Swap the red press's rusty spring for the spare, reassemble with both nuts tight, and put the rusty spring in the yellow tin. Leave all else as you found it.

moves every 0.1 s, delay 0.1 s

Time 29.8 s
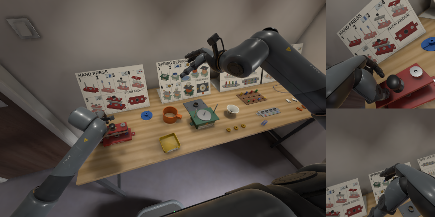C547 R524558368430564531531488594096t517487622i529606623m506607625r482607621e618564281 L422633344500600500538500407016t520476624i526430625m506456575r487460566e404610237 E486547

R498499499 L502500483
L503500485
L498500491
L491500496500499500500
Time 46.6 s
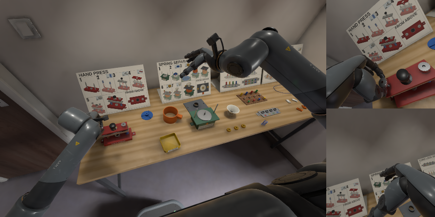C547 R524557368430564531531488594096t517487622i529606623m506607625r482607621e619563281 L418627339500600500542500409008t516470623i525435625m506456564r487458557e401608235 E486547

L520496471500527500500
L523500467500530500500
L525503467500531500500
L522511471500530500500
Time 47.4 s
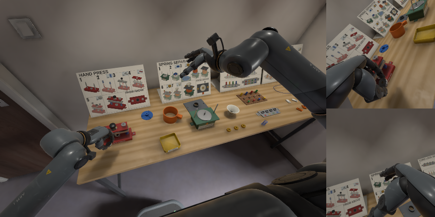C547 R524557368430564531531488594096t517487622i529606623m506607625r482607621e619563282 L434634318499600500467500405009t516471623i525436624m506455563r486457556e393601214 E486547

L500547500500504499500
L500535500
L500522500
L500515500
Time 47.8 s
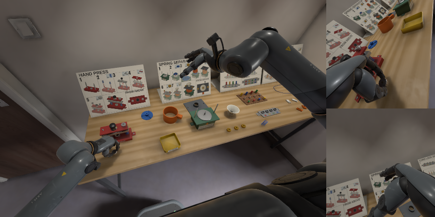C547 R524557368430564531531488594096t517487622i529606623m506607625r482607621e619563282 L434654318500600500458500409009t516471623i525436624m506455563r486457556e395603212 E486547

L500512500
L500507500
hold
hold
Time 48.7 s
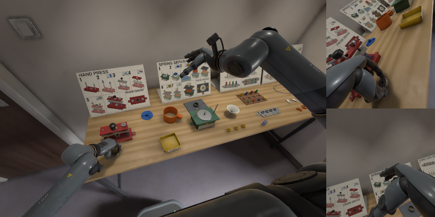C547 R524557368430564531531488594096t517487622i529606623m506607625r482607621e619563282 L434659318500600500459500409010t516472623i525435624m506455563r486457556e397604212 E486547

L500498500t500502500i500499500
L500490500500501500500t500502500i500498500
L500480500t500506500i500495500m500500502r500501502
L499465499t501506500m500501505r500502505
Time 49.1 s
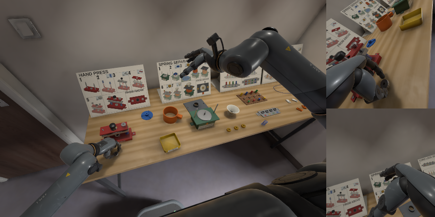C547 R524557368430564531531488594096t517487622i529606623m506607625r482607621e619563282 L434658318500600500458500409013t516474623i525433625m506455563r486457556e396604212 E486547

L500452499t501504500m500500506r500503506
L500445500500499500500m500500506r500502506
L502445504500498500500i500499500m500500506r500501505
L506453518499497500500m500501505r500500504
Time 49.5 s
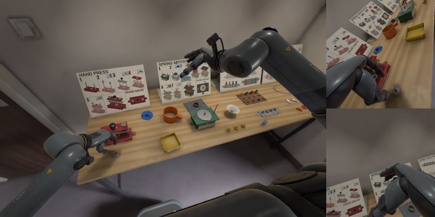C547 R524557368430564531531488594096t517487622i529606623m506607625r482607621e619563282 L434635318500600501459501409020t517479623i526429625m506455571r487460563e391599213 E486547

L510464533499497500500
L514480546499497500500
L517492552500496500500e515508557
L516498548e518507549
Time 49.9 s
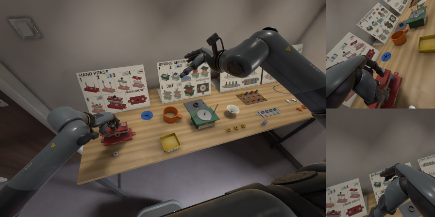C547 R524557368430564532531488594096t517487622i529606623m506607625r482607621e619563282 L439622334500600499464500407020t517479623i526428625m506456574r487460566e390598232 E486547

L514499539501498500500e516502538
L508499521501498500500
L502500506
hold
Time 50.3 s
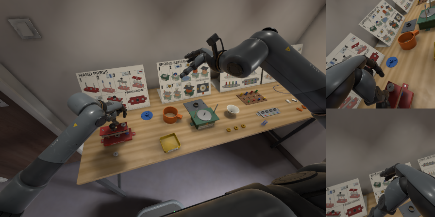C547 R524558368430564531531488594096t517487622i529606623m506607625r482607621e619563281 L444621348500600499467499406021t517479623i526428625m506456574r487460566e396600249 E486547

hold
hold
hold
L500512501t500498500i500501500
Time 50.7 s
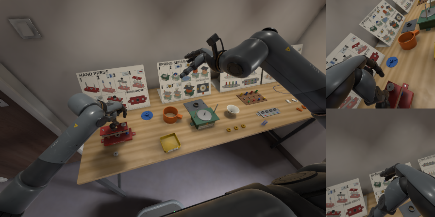C547 R524558368430564531531488594096t517487622i529606623m506607625r482607621e619563282 L444622348500600500467500406021t517479623i526428625m506456574r487460566e397600249 E486547

L500522501t501493499i500506499m500500499r500500499
L500522500t500498500i500501500m500500501r500500501
L500517500t500502501m500500501
L500514500r500500501
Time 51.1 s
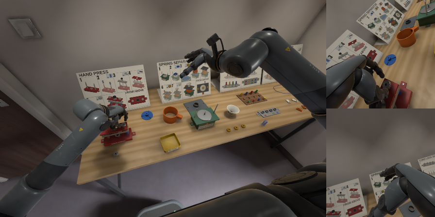C547 R524558368430564531531488594096t517487622i529606623m506607625r482607621e619563282 L444630348500600500467500406015t517476623i526431624m506456575r487460567e398602247 E486547

L500511500t500502500
L500506500
hold
L500500499
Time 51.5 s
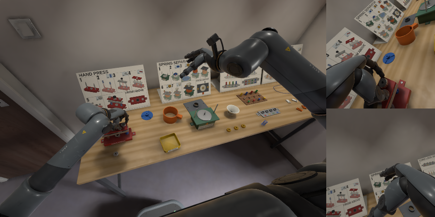C547 R524558368430564531531488594096t517487622i529606623m506607625r482607621e619563282 L444633348500600500467500406019t517478623i526429625m506456575r487460567e398603246 E486547

hold
L500500500t500497500i500501500
L500501501t500495500i500504500
hold
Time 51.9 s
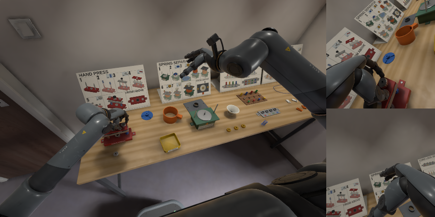C547 R524558368430564531531488594096t517487622i529606623m506607625r482607621e619563282 L444634348500600500467500406018t517478623i526429625m506456575r487460567e398603245 E486547

L500501500t500496500i500504500
L500500500500499500500t500497500i500504500
Lt500497500i500499500
L500500499500498500500t500497500
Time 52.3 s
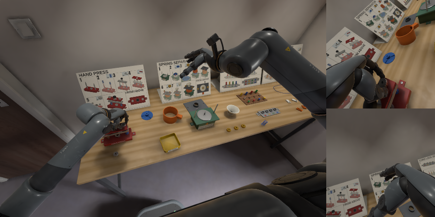C547 R524558368430564531531488594096t517487622i529606623m506607625r482607621e619563282 L444634348500600500468500405011t517472623i525434625m506456575r487460567e399603246 E486547

L500500499500491500500t500496499i499507499m500500499r500500499
L500500500500483500500t501484495i498519494m500500497r500500497
L500500500500473500500t503474490i498528489
R500500500 L500500499499464500500t505472489i498528487m500500497r500500497
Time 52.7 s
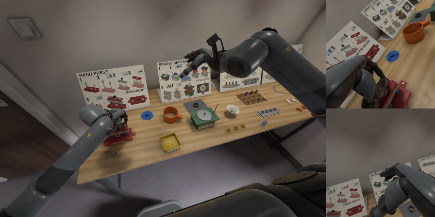C547 R524558368430564531531488594096t517487622i529606623m506607625r482607621e619563282 L444634348500600500486500401008t515470623i525435625m506456573r487460565e401605245 E486547

L500500499499459500500t506472489i498528487m500500497r500500497
L499500499500461500500m500500497r500500497
L499499499500476501500t508472489m500500497r500500497
Lm500500497r500500497
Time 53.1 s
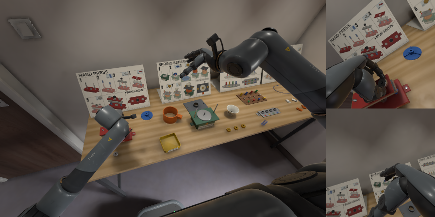C547 R524558368430564531531488594096t517487622i529606623m506607625r482607621e618563281 L444634348501600500541500409006t513469623i525436624m506456570r487460562e413613248 E486547

hold
Lt509472489m500500497r500499497
Lt506478493i498522492m500500498r500499499
L499500499500500500500t501492498i499508498m500500501r500500501
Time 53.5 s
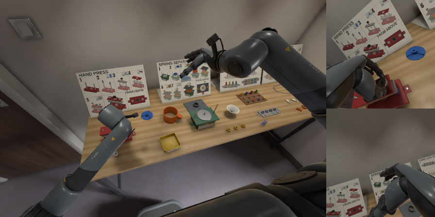C547 R524558368430564531531488594096t517487622i529606623m506607625r482607621e619563282 L445634348500600500543500410007t514469623i525436624m506456566r487459558e415613249 E486547

Lt499500500i500499500
L499500499500504500500t499501500
L499500500500508500500t500502500i500499500
L499500500500509500500t500502500i500499500
L500500500500509500500t501506500i501496500m500500501r500500501
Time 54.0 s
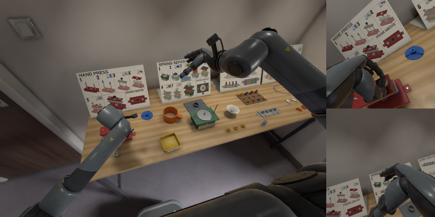C547 R524558368430564531531488594096t517487622i529606623m506607625r482607621e619563282 L444634348500600500539500408010t513471623i525433625m506456567r487459559e413613248 E486547

L500500500500506500500t502506500i501494500m500500504r500501504
Lt502505500i500496500m500500505r500500505
L500500500500501499500t502502500i500499500m500500505r500500505
Li500502500
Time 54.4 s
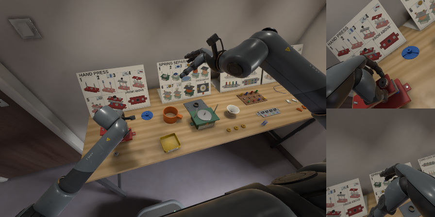C547 R524558368430564531531488594096t517487622i529606623m506607625r482607621e619563282 L444634348499600500531500405019t515477623i526428625m506456571r487460563e412612247 E486547

Lm500500502r500500502
L501500500i500501500
L507500499
L512500498
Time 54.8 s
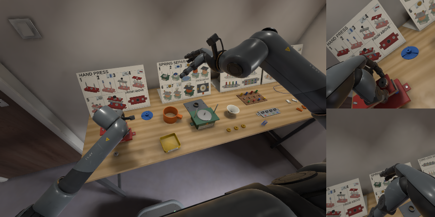C547 R524558368430564531531488594096t517487622i529606623m506607625r482607621e619563282 L444634348500600500530500405018t516478623i526430625m506456574r487460566e412612247 E486547

L509500493
L503500489e496501494
L496500491500499500500
L491500496
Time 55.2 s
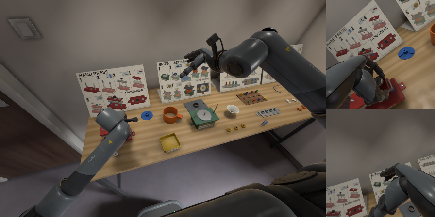C547 R524558368430564531531488594096t517487622i529606623m506607625r482607621e619563282 L448634345500600500530500405019t516478623i526428625m506456574r487460566e412613246 E486547

L487500498
L483501497i500506499
R497499498 L483501494i499508499
R497499498 L486501495500498500500i499510499
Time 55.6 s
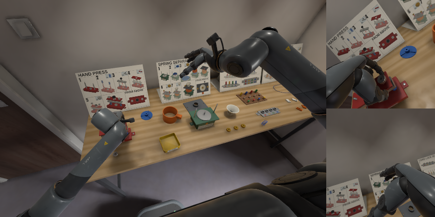C547 R524557368430564531531488594096t517487622i529606623m506607625r482607621e618563281 L445633344500600500531500405022t516478623i526423626m506456574r487460566e409612244 E486547

L490500513i499511499
R502500499 L495500530i499509499
L502500525i500500499
R501501502 L509500509i500497500
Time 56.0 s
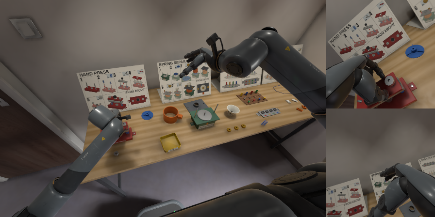C547 R524557368430564532531487594096t517487622i529606623m506607625r482607621e619563282 L440634350500600500532500405017t516478623i525433625m506456574r487460566e410611248 E486547

L515499502500500500500t502498501i500496501
R501499498 L520500502t505497501
L521500505t508495500i500499500
L517499506t510491500
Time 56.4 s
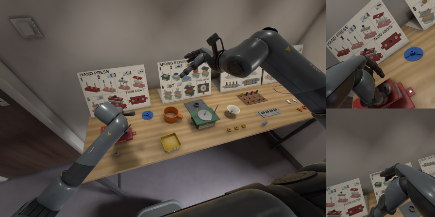C547 R524557368430564532531487594096t517487622i529606623m506607625r482607621e620563282 L445634353500600499532499405025t510485624i526430625m506456574r487460566e414611252 E486547

L510500499t508489499
L503501488500499500500t502495499
R497499499 L500499482t498500500
L500499482t497502500e495502489
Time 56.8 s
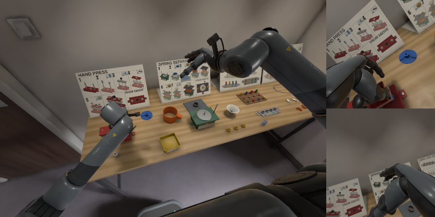C547 R524558368430564531531488594096t517487622i529606623m506607625r482607621e619563281 L449634351500600500533500405016t520476623i526430625m506456574r487460566e414612251 E486547

R499499500 L502500484500499500500e495501489
R500500501 L502500486
L496500492t499501500
R500500499 L490500498
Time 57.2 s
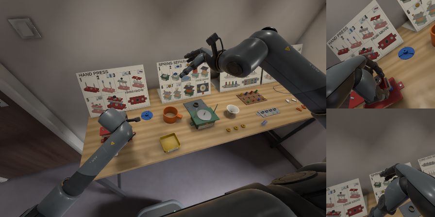C547 R524557368430564532531488594096t517487622i529606623m506607625r482607621e619563282 L449634345500600500534500406018t518477623i526430625m506456574r487460566e413613246 E486547

L484500499
L478500497
L474501494
R494499498 L476502495499497501500i499509499
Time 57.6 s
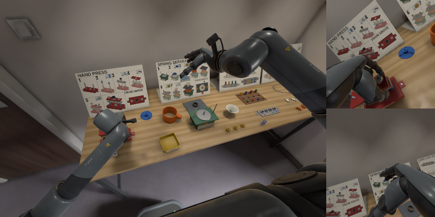C547 R524558368430564531531488594096t517487622i529606623m506607625r482607621e617563281 L445633343500600501532500405022t517478623i526421626m506456574r487460566e409613243 E486547

L485501513i499513499
R501499499 L494499532500499500500
R505501502 L506499528i500501500
R505502503 L513500512i500498500
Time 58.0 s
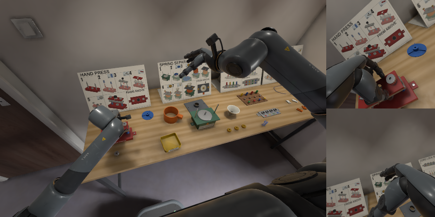C547 R524557368430564532531487594096t517487622i529606623m506607625r482607621e619563283 L439634350500600500535500406018t517478623i525431625m506456574r487460566e411611249 E486547

L516500503
L519500502t506497500
L520499505t509495500
L518500506t510491500
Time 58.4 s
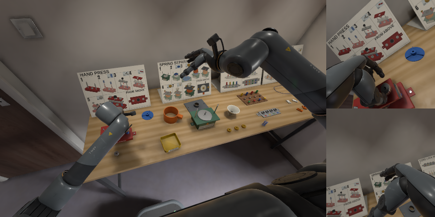C547 R525557368430564532531487594096t517487622i529606623m506607625r482607621e620563282 L445634353500600499535500406025t510485623i526430625m506456574r487460566e414611253 E486547

L510500499500499500500t507489500
R499500500 L503500489t502496500e497502493
R496498497 L500499483501499500500t498500500
L500499482t497502500
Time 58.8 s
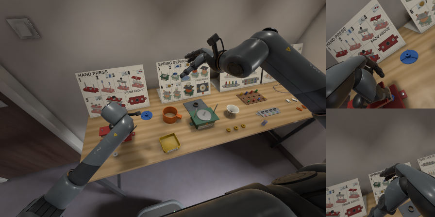C547 R524558368430564531531488594096t517487622i529606623m506607625r482607621e618563281 L449634351500600500535500406016t520476623i526430625m506456574r487460566e414612251 E486547

R499500500 L502500483
L503501486
L497501492
L489500498
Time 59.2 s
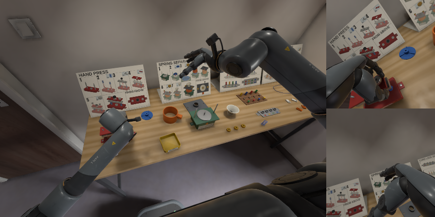C547 R524558368430564531531488594096t517487622i529606623m506607625r482607621e619563282 L449634344500600501536501407018t517477623i526430625m506456574r487460566e414613246 E486547

R500499499 L484500498499499500500
L479500496
R497499499 L474500494
R493498498 L474501495500497501500i499508499
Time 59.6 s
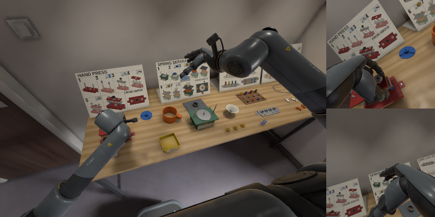C547 R524558368430564531531488594096t517487622i529606623m506607625r482607621e617563281 L446633343501600500535500406022t517477623i526422626m506456574r487460566e410613244 E486547

L483501512500498500500i499513499
R500499498 L492500531i499509499
R506502502 L505499528i500501500e504494524
R506502503 L513500512i500498500e504497513
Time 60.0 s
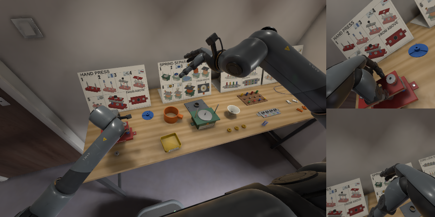C547 R524557368430564532531487594096t517487622i529606623m506607625r482607621e620563283 L439634350500600500537500407017t517478623i525432625m506456574r487460566e412612249 E486547

R502500499 L517500503t501500500
L519499503t506498500
L520499505t509495500
L518500507500499500500t510491500
